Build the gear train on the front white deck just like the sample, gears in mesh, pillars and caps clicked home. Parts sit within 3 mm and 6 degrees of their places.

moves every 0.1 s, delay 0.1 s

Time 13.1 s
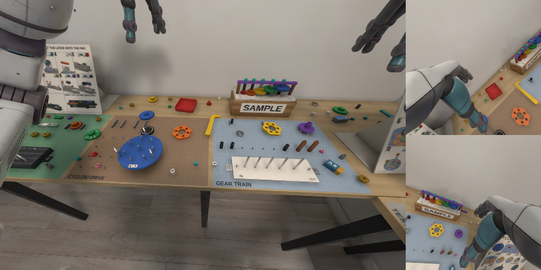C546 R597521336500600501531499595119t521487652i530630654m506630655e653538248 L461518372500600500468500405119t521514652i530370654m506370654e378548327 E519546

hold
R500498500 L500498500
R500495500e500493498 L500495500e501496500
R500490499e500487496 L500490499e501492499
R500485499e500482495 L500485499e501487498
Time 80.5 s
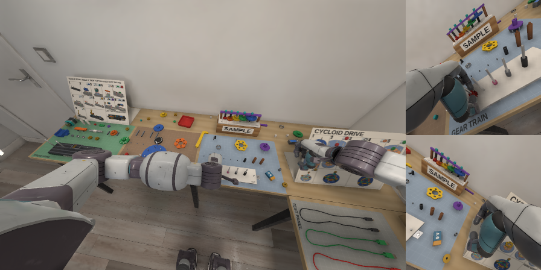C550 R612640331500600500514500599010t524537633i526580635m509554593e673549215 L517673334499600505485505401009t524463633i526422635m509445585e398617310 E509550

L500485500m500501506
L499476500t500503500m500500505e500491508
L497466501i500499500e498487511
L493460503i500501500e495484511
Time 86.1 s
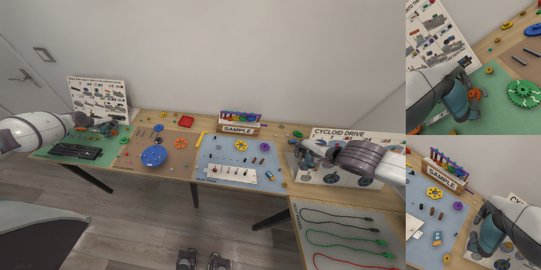C550 R612640331500600500514500599010t524537633i526580635m509554593e672549215 L346676405500600499485499401018t524469633i525415635m509446593e342569280 E509550

hold
Li500499501
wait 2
L500500500t500497500i500503501
L500498500t500495500i501504500
L500498500i500499500
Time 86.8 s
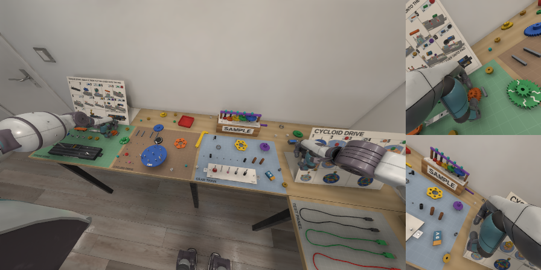C550 R612640331500600500514500599010t524537633i526580635m509554593e672549215 L346676405500600499485500401017t524468633i525416635m509446593e341568280 E509550

Lt500499499i500502499
Lt500498499i500505498m500500497
Lt500496498i501508497m500501496
Lt501494498i501506498m500500496
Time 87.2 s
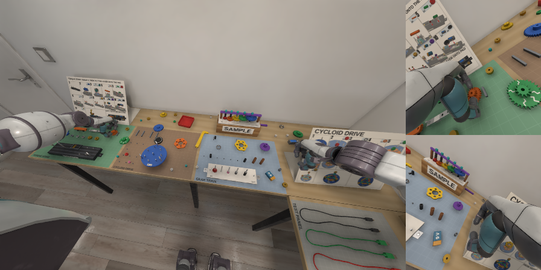C550 R612640331500600500514500599010t524537633i526580635m509554593e673549215 L346676404500600499484499401013t524465633i526419634m509446591e341568279 E509550

Lt500502501i500498502m500500503
L500501500t500501501i500500501m500500503
L500502500t500498499i500503499m500500499
Lt501494498i501507498m500500496
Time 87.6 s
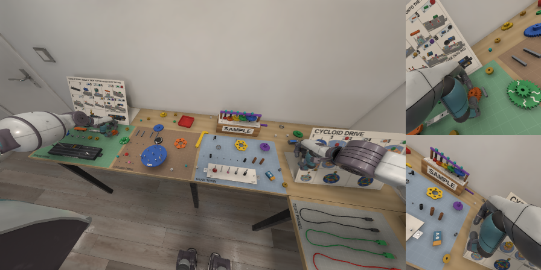C550 R612640331500600500514500599010t524537633i526580635m509554593e673549215 L346676405500600499484499401011t524465633i526420635m509446592e341568280 E509550

Lm500500496
Lt501494499m500500496
Li501506498m500500496
Lm500500496
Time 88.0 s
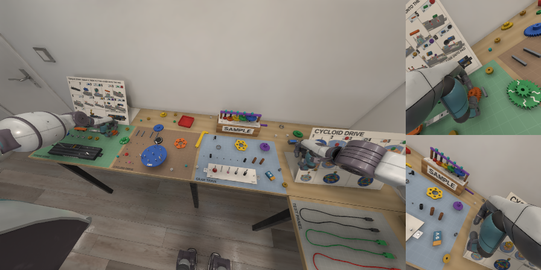C550 R612640331500600500514500599010t524537633i526580635m509554593e672549215 L346676405500600499484500401009t525464633i526422635m509446586e341568280 E509550

Lt500494498m500500496
L500500500
L500496500m500500497e499494500
L500489500t500495498m500499497
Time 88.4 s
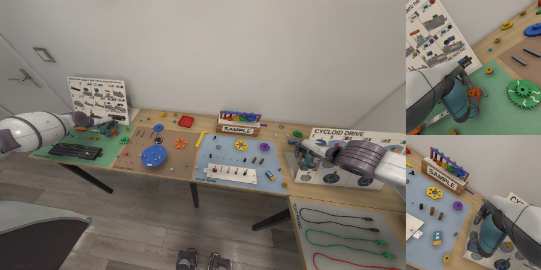C550 R612640331500600500514500599010t524537633i526580635m509554593e672549215 L347676404500600499484499401009t524463633i526422635m509446582e341568280 E509550

L500473501i501505498
L500461500m500498499
L499459500
L500469499
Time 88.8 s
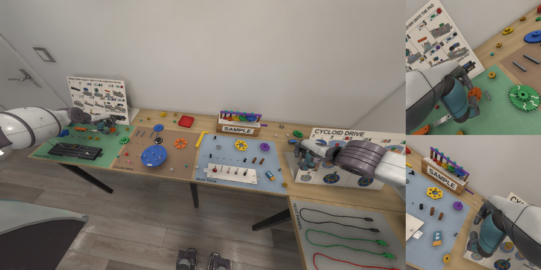C550 R612640331500600500514500599010t524537633i526580635m509554593e673549215 L347664405500600500485500401010t524463633i527422635m509444579e339561276 E509550

L500485499
L501494501
hold
hold
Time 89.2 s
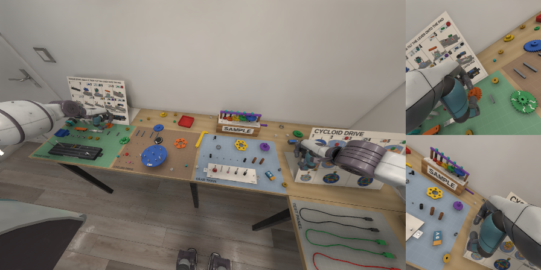C550 R612640331500600500514500599010t524537633i526580635m509554593e672549215 L347658405500600499484499401010t524463632i527422635m509444579e338560275 E509550

L500498500
L501495499
L506491499
L513488497
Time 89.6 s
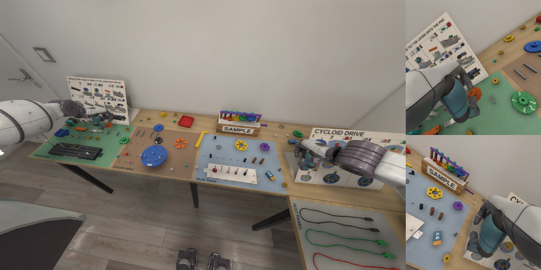C550 R612640331500600500514500599010t524537633i526580635m509554593e673549215 L347657404500600499484499401010t524463633i527422635m509444579e337559274 E509550

L525487495
L536488492
L547492490
L553496489
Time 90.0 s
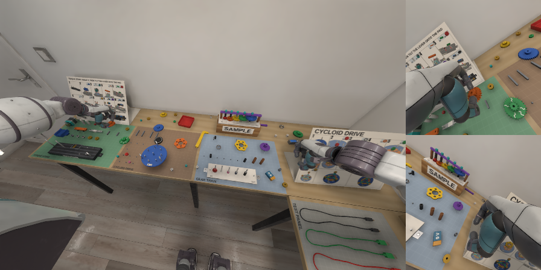C550 R612640331500600500514500599010t524537633i526580635m509554593e673549215 L359652402500600499484500401010t524463632i527422635m509444579e336556272 E509550

L557499488
L559500488e502500505
L559501488
L559500489500500501500
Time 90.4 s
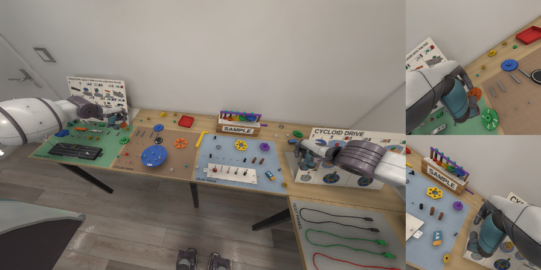C550 R612640331500600500514500599010t524537633i526580635m509554593e673549215 L382652397500600500484500401010t524463632i527422635m509444579e337557273 E509550

L559501487
L559500488
L558500488
L559501488
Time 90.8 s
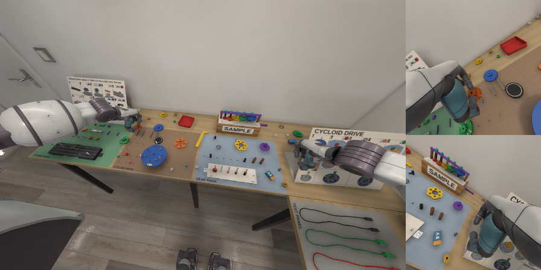C550 R612640331500600500514500599010t524537633i526580635m509554593e672549215 L406652393499600500485499401010t524463632i527422635m509444579e339561278 E509550

L559500488e512513521
L559500487e514513523
L557500486499500500500
L556500483t501496499
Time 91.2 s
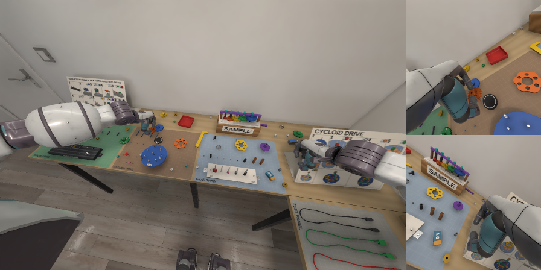C550 R612640331500600500514500599010t524537633i526580635m509554593e673549215 L430652387499600499485499401010t524463632i527422635m509444579e345567286 E509550

L555501479
L554500475
L553500472e518517520
L552500470e520517520
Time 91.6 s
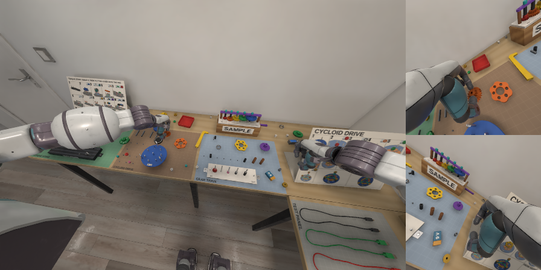C550 R612640331500600500514500599010t524537633i526580635m509554593e673549215 L452652378499600499485499401010t524463633i527422635m509444579e352575294 E509550

L551501468e522519520
L551500468e525522520
L550502467e528524522
L551500468e532525523
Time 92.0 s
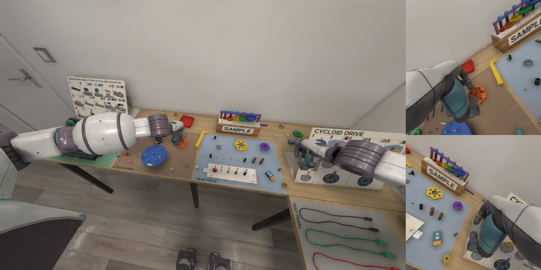C550 R612640331500600500514500599010t524537633i526580635m509554593e673549215 L473652366500600499485498401010t524463633i527422635m509444579e361584303 E509550

L550500468e536526523
L551499469e540526523
L551501468499500501500e543527523
L551500468e547527522
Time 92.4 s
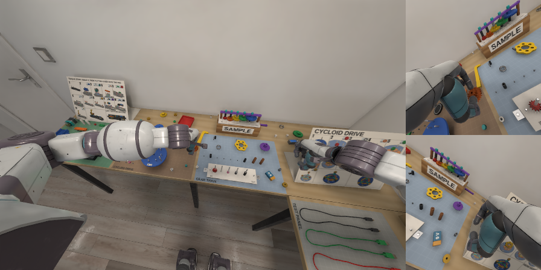C550 R612640331500600500514500599010t524537633i526580635m509554593e673549215 L493652353499600498485498401010t524463633i527422635m509444579e377594312 E509550

L551501467e549527520
L550501468e551526518
L545503471e549524515
L539504475e544521511
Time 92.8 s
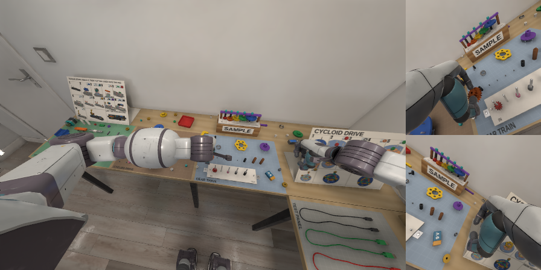C550 R612640331500600500514500599010t524537633i526580635m509554593e672549215 L514652339499600498485498401010t524463633i527422635m509444579e397605319 E509550

L529506481e533516506
L520507488
L510505494
L503504498
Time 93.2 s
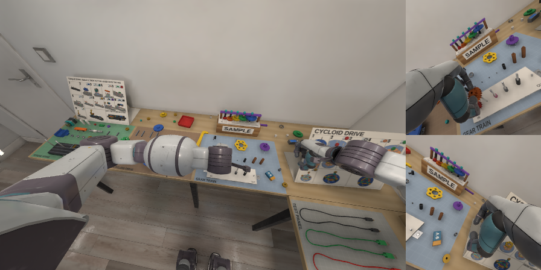C550 R612640331500600500514500599010t524537633i526580635m509554593e672549215 L525654333498600498485498401010t524463633i527422635m509444579e407610321 E509550

hold
hold
hold
L501501499503500502500
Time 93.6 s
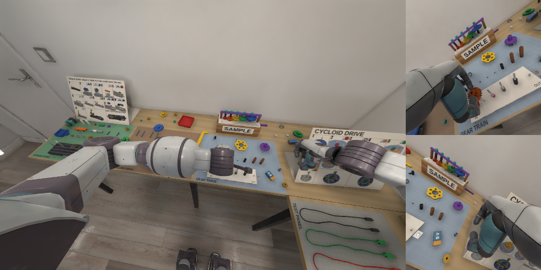C550 R612640331500600500514500599010t524537633i526580635m509554593e673549215 L525655332498600498485497401010t524463633i527422635m509444579e407610321 E509550

L501503499507500504500
L501506499
L500507500
L500507500
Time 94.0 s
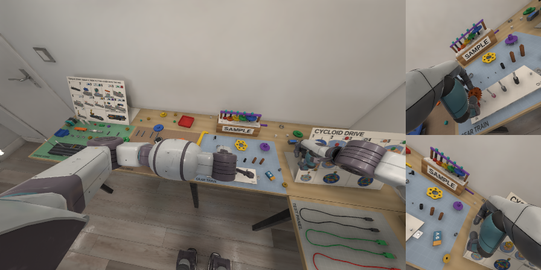C550 R612640331500600500514500599010t524537633i526580635m509554593e672549215 L525657332495600504485503401010t524463633i527422635m509444579e409612321 E509550

L500506500
L500504500
hold
hold
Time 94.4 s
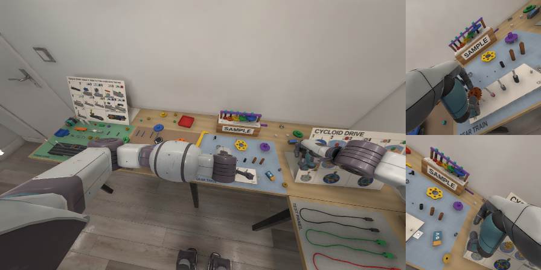C550 R612640331500600500514500599010t524537633i526580635m509554593e673549215 L525659332495600504485503401010t524463633i527422635m509444579e409612320 E509550

hold
L500505500500501500500
L500512500
L500520500500502500500e496502497
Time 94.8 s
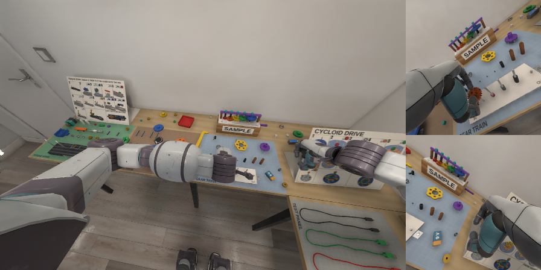C550 R612640331500600500514500599010t524537633i526580635m509554593e672549215 L525660332495600504484503401010t524463633i527422635m509444579e409613320 E509550

L500524500500503500500e495502496
L500524500501504500500e495502495
L500522500501504500500e495503495
L500516500500504500500
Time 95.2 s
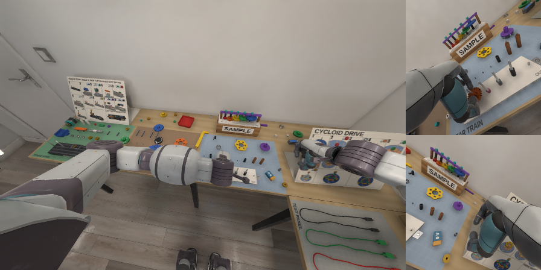C550 R612640331500600500514500599010t524537633i526580635m509554593e673549215 L525669333495600505480503402010t524463633i527422635m509444579e407614318 E509550

L500511500500505500500
L500506500500504499500
L500504500
hold
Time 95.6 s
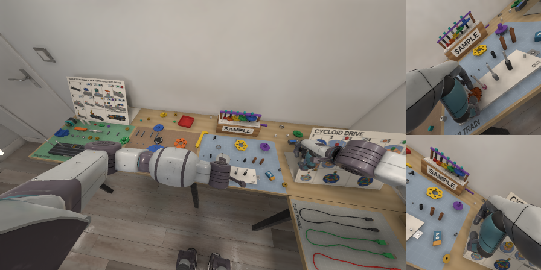C550 R612640331500600500514500599010t524537633i526580635m509554593e673549215 L525674333495600505474503403010t524463633i527422635m509444579e406614317 E509550

L500502499
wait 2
L500501500t500498500i500503499
L500500500t500500501i500501500
Lt500501500i500499500
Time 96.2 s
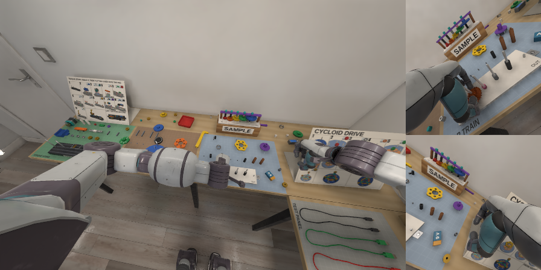C550 R612640331500600500514500599010t524537633i526580635m509554593e673549215 L525674333496600505474503403010t524463633i526422635m509444579e405614317 E509550

hold
Lt500501500i500499500
L500500500t500502500i500499500
L500497500t500506502i499495500m500500501
L500494500t500506500i499493500m500501506
